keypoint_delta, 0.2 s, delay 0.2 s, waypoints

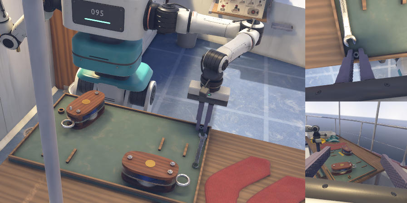R -459 438 1185, 61 7 -79, -79 7 -61, 128. L 232 745 926, 0 100 0, -97 0 26, 13. Base. Camera 770, 5 58 82, 100 -8 0

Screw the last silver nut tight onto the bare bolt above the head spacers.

R500500501 L409456497508500494495500505 B500500500
